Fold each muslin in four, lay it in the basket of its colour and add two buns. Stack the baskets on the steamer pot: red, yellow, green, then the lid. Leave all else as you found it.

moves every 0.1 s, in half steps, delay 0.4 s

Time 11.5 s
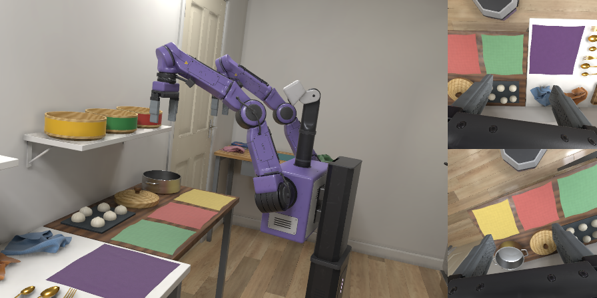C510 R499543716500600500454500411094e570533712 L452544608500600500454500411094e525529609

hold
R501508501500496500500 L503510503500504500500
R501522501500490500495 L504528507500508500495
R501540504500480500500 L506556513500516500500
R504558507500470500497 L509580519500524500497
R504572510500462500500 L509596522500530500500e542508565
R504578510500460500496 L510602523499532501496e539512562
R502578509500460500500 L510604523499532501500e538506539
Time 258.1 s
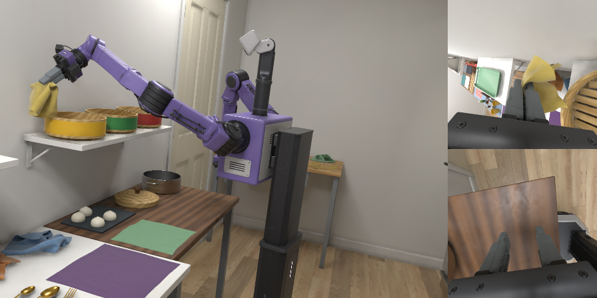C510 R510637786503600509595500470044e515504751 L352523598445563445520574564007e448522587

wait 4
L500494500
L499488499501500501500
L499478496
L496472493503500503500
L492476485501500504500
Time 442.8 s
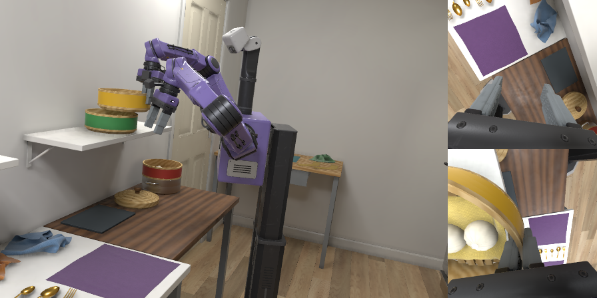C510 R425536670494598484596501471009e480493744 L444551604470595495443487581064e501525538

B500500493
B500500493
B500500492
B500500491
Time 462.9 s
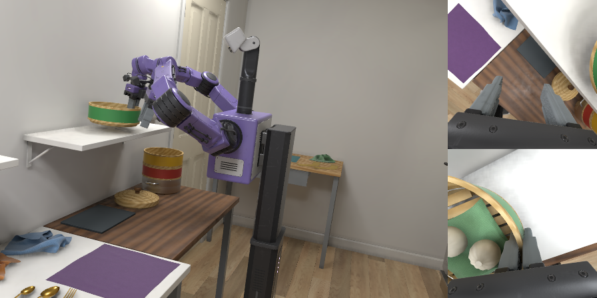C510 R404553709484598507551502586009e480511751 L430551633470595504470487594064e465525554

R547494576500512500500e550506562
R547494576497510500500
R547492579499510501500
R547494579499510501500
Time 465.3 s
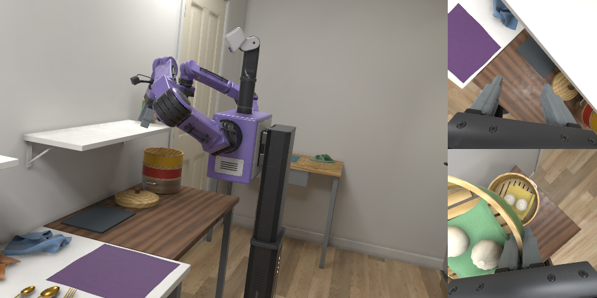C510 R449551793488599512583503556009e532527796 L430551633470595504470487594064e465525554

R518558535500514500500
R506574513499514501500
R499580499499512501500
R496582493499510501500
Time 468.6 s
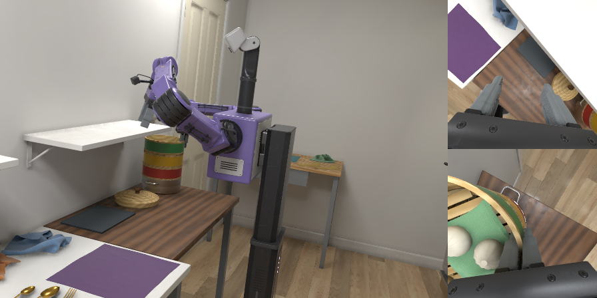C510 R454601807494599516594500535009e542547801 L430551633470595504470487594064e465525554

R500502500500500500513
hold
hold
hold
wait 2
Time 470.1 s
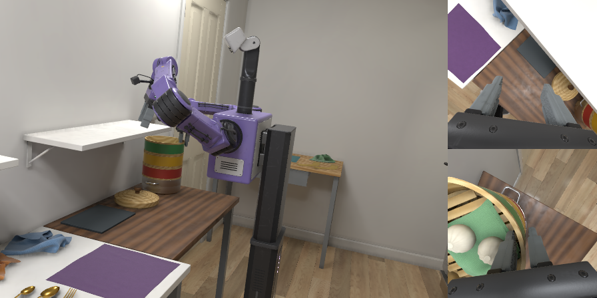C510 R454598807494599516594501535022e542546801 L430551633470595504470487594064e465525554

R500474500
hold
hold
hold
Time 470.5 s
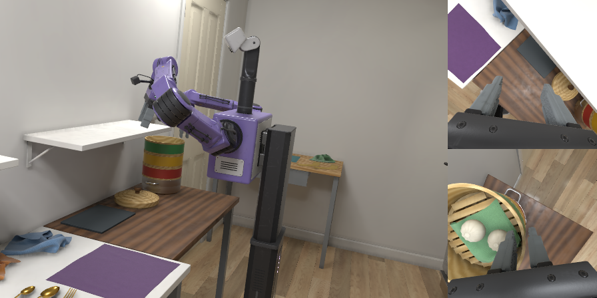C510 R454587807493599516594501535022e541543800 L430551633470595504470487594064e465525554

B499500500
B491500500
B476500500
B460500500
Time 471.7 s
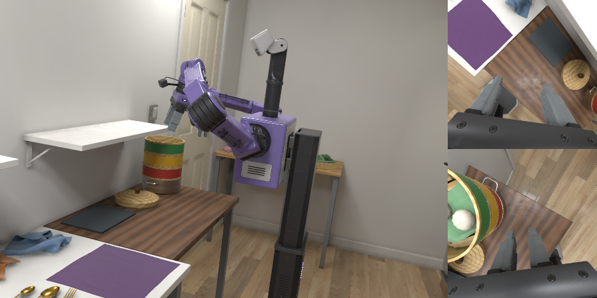C510 R481583800493598516594501535022e564542794 L457550626469595504470486594064e488525547

hold
hold
hold
hold
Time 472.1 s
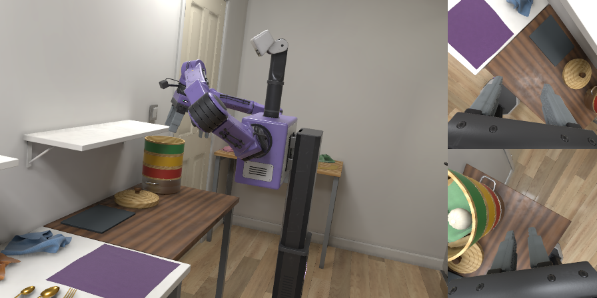C510 R480584800494599516594500535022e567542793 L456551626470595504470487594064e492525546

hold
R501508483500494500503
R505516463500486500508
R509528438500474500500
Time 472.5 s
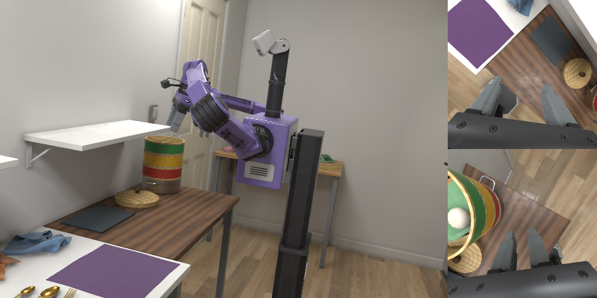C510 R481583799494599516594501535022e567542793 L457551626470595504470487594064e492525546

R509536420500466500506
R505546410501462499500
R498552408503462500503
R488562409504464504500
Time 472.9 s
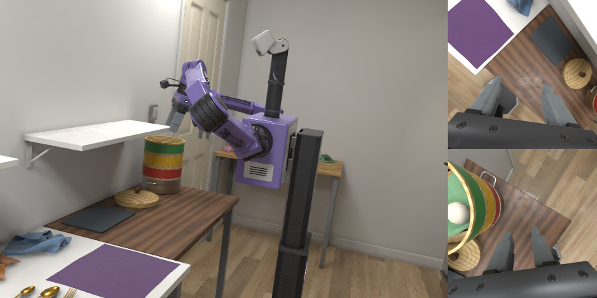C510 R481585796493599515592500540030e568543793 L457551626470595504470487594064e492525546

R476570411508468509504
R465578413509470513500
R459582416511472515503
R455584417511472515500
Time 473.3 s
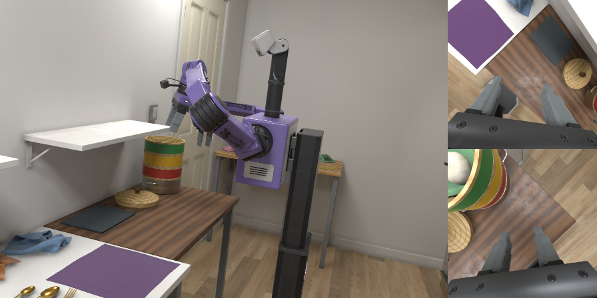C510 R482593781490598515581499559039e569545793 L457551626470595504470487594064e492525546

R455584417511472515504
R453584418512472516500e409484488
R452580420512472516500e399492480
R439572423511472515500e390498473
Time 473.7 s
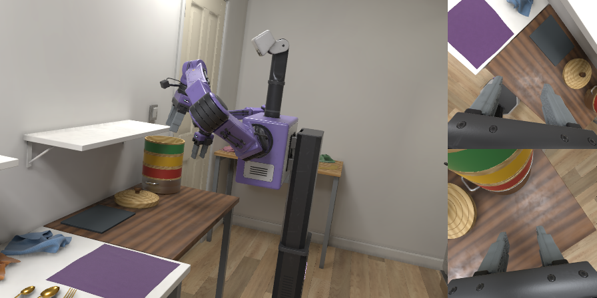C510 R476607765480596518569500573046e563542793 L457551626470595504470487594064e492525546

R426560429508474515504e386502463
R410544441505478512500e392506457
R399528454504482510500e407506457
R392516463504486510500e416510454
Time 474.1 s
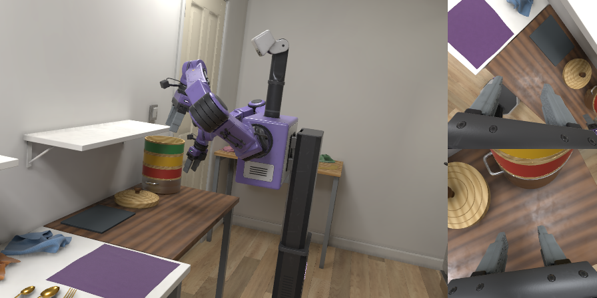C510 R468621751469593521555500583050e547538791 L457551626470595504470487594064e492525546

R390512467504486510503
R391510469502486509500
R390510470502486509500
R390510470502488509500e439522450
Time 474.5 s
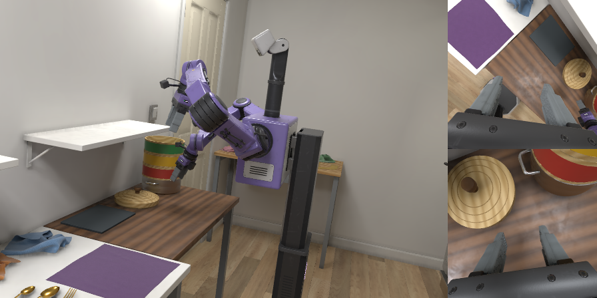C510 R453629741461590520544499590054e527538784 L457551626470595504470487594064e492525546

R391508469502488509500e445526450
R408506475502490509500e456526457
R429504481501492507503e466522466
R458502489
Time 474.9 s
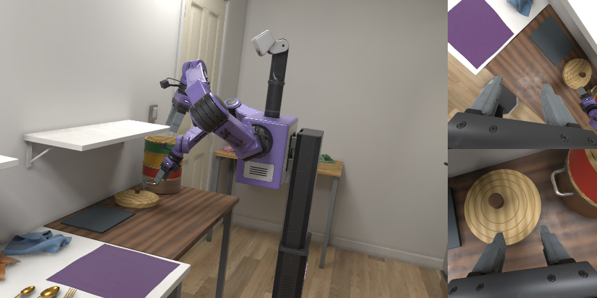C510 R434631735455587518536499593057e514540775 L457551626470595504470487594064e492525546

R479498495500498503500
R494500500
hold
hold
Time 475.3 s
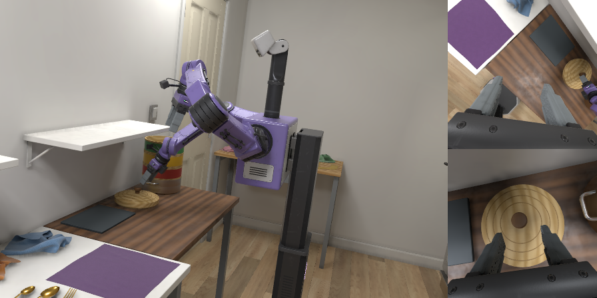C510 R419633731451586516531499595060e506545767 L457551626470595504470487594064e492525546

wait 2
R494508503500500500497
R490518504500500500495
R481532506
R474542507501500501496
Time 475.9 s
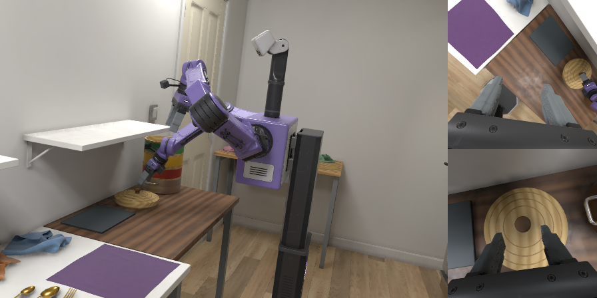C510 R418633731450585516530500595060e504546765 L457551626470595504470487594064e492525546

R470548508
R470548508
R475542509
R481532506
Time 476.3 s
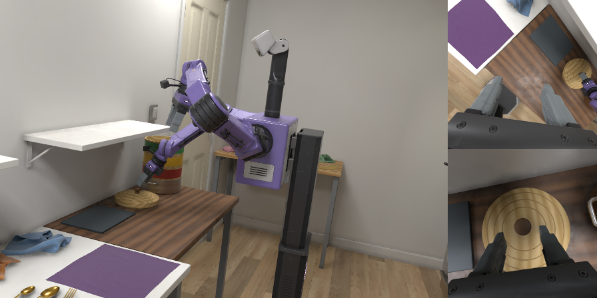C510 R416637731450585516530500595051e503547764 L457551626470595504470487594064e492525546

R490518504
hold
hold
hold
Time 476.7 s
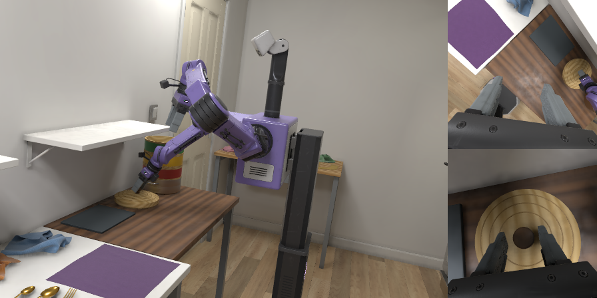C510 R411645733450585516530499595051e500553760 L457551626470595504470487594064e492525546

R501500499500500500460
R500500500500500500460
R500500500500500500460e503504503
Re505506506
hold
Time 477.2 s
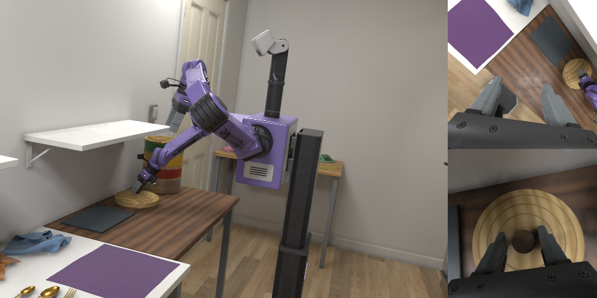C510 R410646733449585516530500595051e499555759 L457551626470595504470487594064e492525546

hold
hold
R504490499
R509480498
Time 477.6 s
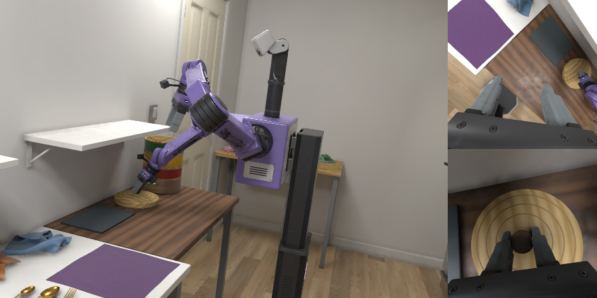C510 R410646733450585517530499595033e500555759 L457551626470595504470487594064e492525546

R517464495
R532456493
R554450489500504500500
R577452487500508500500e532456539
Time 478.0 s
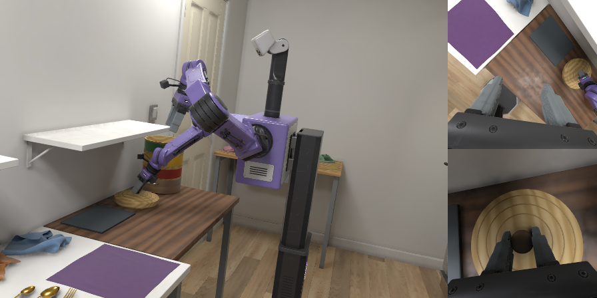C510 R410646733450585516530499595033e500555759 L457551626470595504470487594064e492525546

R596454484500512500500e537458542
R607456484499512499500e542456540
R611456483499512499500e543458539
R614456486500514497500e542456532
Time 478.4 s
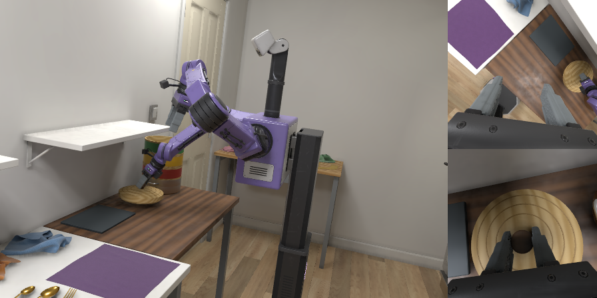C510 R417638731449585517531500595033e502549763 L457551626470595504470487594064e492525546

R611448495501516499500e545458532
R605438506501520499500e552456534
R591424523500526500500
R580416538500532500500
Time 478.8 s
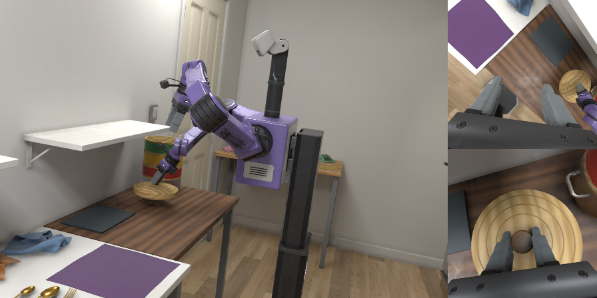C510 R435631729451585520538500593033e509542770 L457551626470595504470487594064e492525546

R571410549500534500500
R567406553501534499500
R564406556501534499500e582460526
R562404557501534499500e584470524
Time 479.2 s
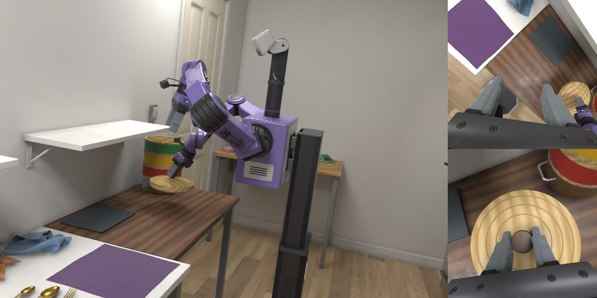C510 R454617731454585527551500586033e521532778 L457551626470595504470487594064e492525546

R558406561501532499500
R549404566500528500500
R539406573500520500500
R528406577500514500500
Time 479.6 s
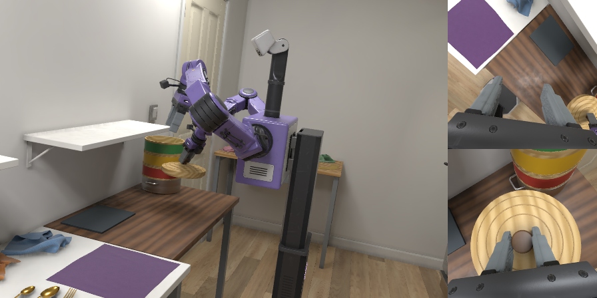C510 R464603740460585535566500576033e532525781 L457551626470595504470487594064e492525546

R521408580501510499500
R515410583e567534518
R498420588
R478432589500498500500
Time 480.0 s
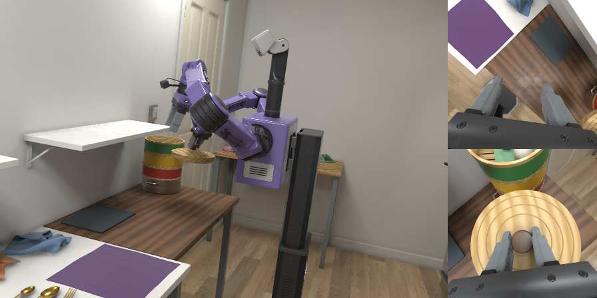C510 R472587751465585540576501565033e548523786 L457551626470595504470487594064e492525546

R453454588500490500500
R435474583500482500500
R422490578503478500500
R417496575501476501500
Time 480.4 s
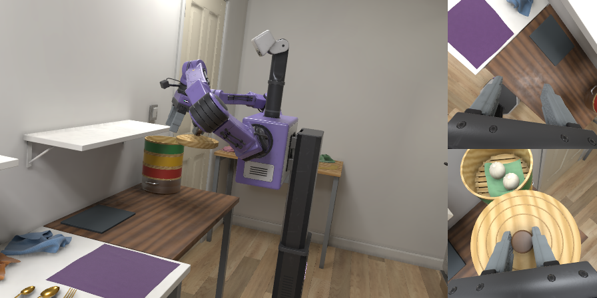C510 R474572765467585541578500563033e561529790 L457551626470595504470487594064e492525546

R414500572501476501500
R413502568501476501500
R418506558501478501500
R423508545501480501500
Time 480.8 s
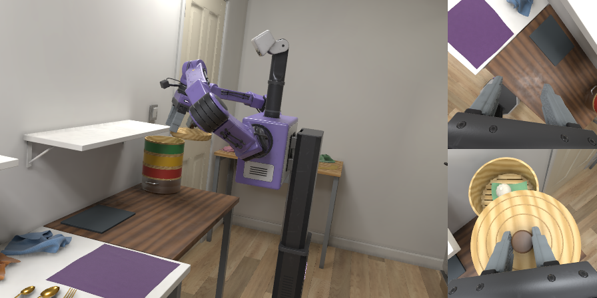C510 R462568780464585537571500570033e560531790 L457551626470595504470487594064e492525546

R429512534501480501500e451502493
R432512526501482501500
R434516522499482501500
R434516519499484501500
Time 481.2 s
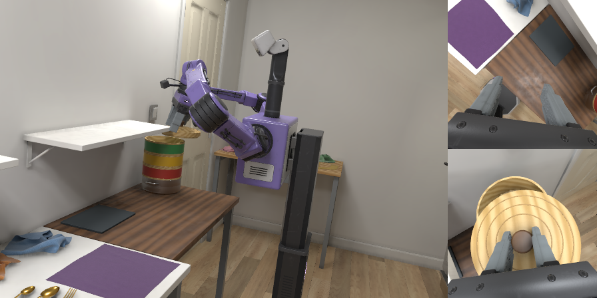C510 R448568791459585532561500579033e553529789 L457551626470595504470487594064e492525546

R442516517499486501500
R456512510501488501500
R474506504
hold
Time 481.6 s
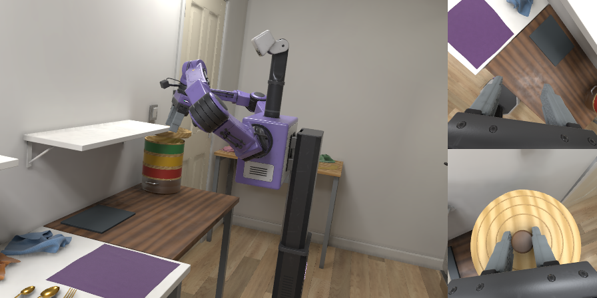C510 R436571796455585527552500585033e545529788 L457551626470595504470487594064e492525546

hold
hold
hold
R500504500
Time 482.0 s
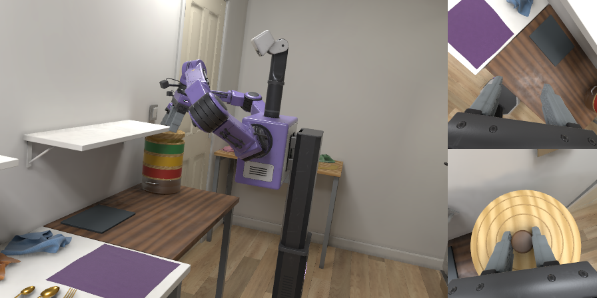C510 R428573798453585525546500589033e538529786 L457551626470595504470487594064e492525546

R501506501
R503512500501500499500
R504514502
R504518499504500499500
R503516500
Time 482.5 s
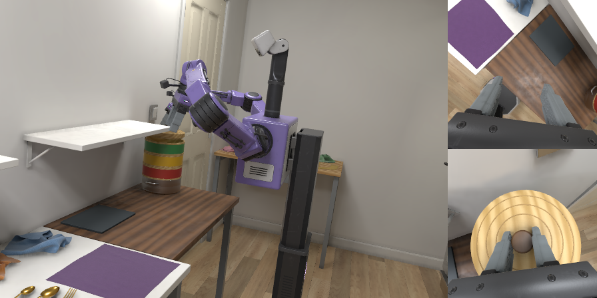C510 R428573798453585525546500589033e538529786 L457551626470595504470487594064e492525546

R501514499
R501510499
R501508499
R500506500
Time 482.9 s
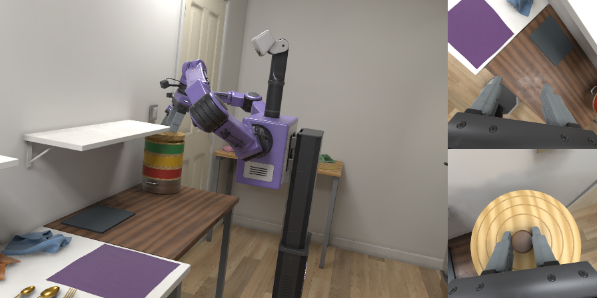C510 R429576799454585526546499589033e538530786 L457551626470595504470487594064e492525546

hold
hold
hold
R503504500
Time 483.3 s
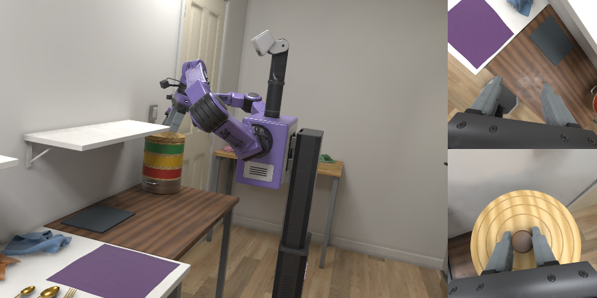C510 R429578798454585526546498589033e538530786 L457551626470595504470487594064e492525546

R504506499
R504508499
hold
hold
hold
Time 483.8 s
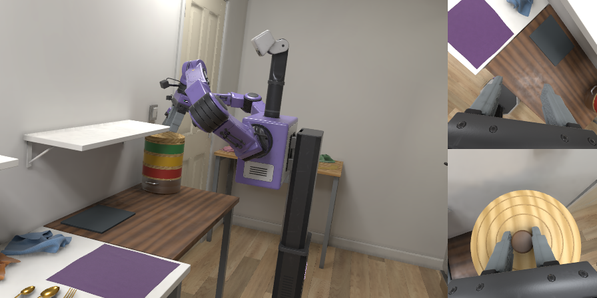C510 R429579799454585526546498589033e538530786 L457551626470595504470487594064e492525546

R500500500499500501529
hold
hold
hold
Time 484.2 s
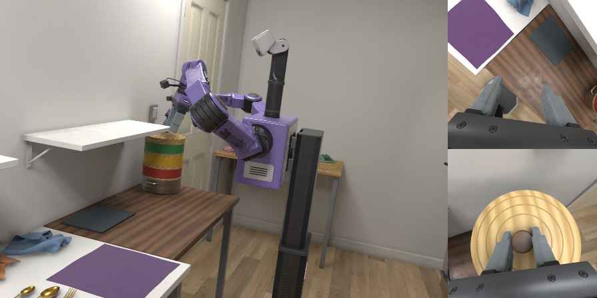C510 R429579798454585527546497589033e538531786 L457551626470595504470487594064e492525546

hold
hold
R507490496
R515478492500500500505
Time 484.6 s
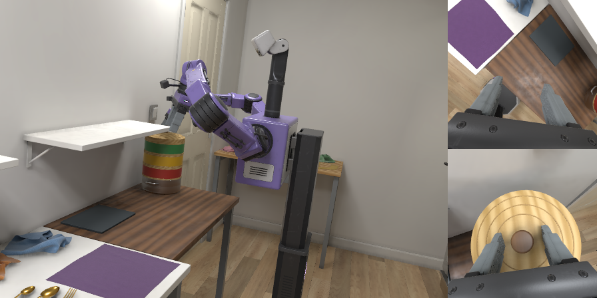C510 R429579799454584527546497589062e539531786 L457551626470595504470487594064e492525546

R523460487
R533446483499500499506e527492506
R546444480499502499500e536492508
R562450479496504496500e548498511
R585462480493508490500e557502513
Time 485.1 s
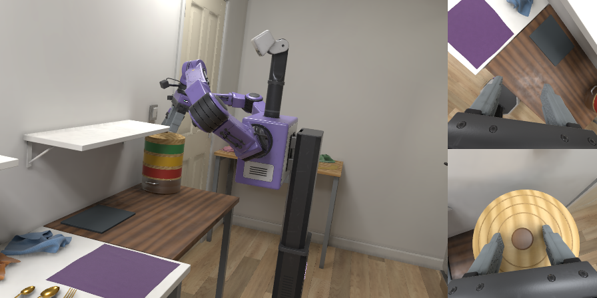C510 R431577798453584526546498589067e540530787 L457551626470595504470487594064e492525546

R607474482489512485505
R620484481487514482500
R626490481487516482500
R626492481487516482500
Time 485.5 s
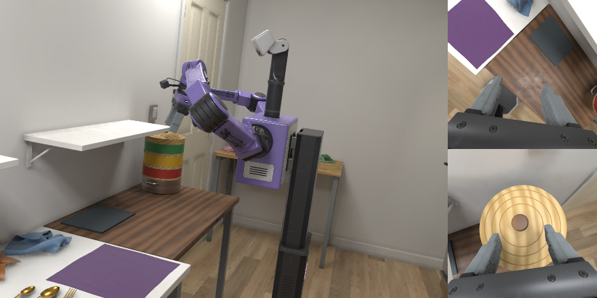C510 R439568794455585526547498588071e546529788 L457551626470595504470487594064e492525546

R623492481487516482504
R603494483488512484500
R580496487491510487500
R547498493
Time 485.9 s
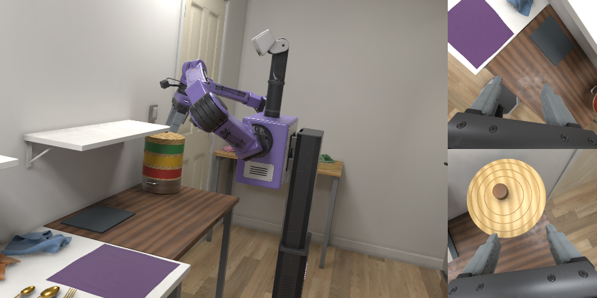C510 R460565791465591523554500584076e558532791 L457551626470595504470487594064e492525546

R521500497497504494500
hold
hold
hold
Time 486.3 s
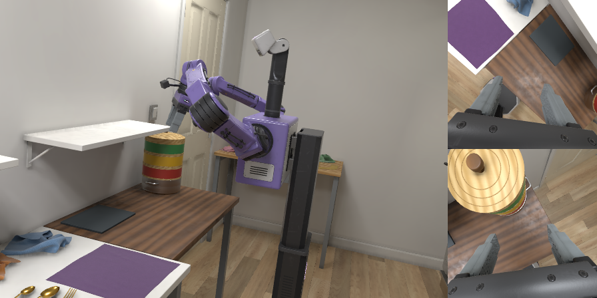C510 R477564788473594519560501580080e569539792 L457551626470595504470487594064e492525546

hold
hold
hold
hold
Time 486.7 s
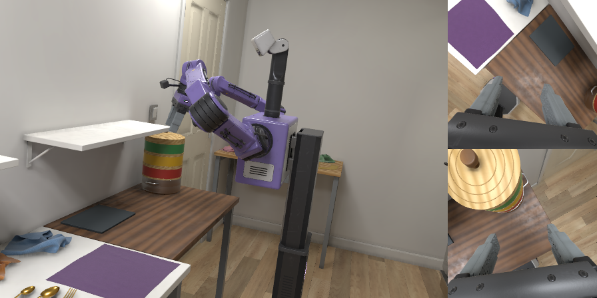C510 R478564788475595519561500579080e570540792 L457551626470595504470487594064e492525546

hold
hold
hold
hold
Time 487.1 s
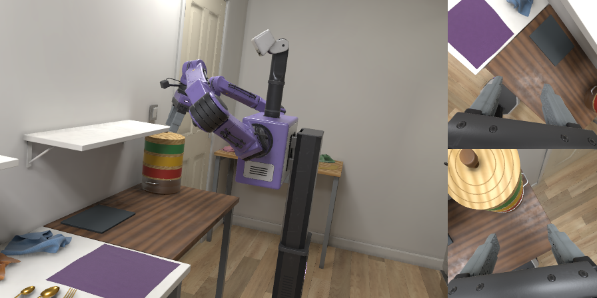C510 R478564788475595519561500579080e569540792 L457551626470595504470487594064e492525546

hold
hold
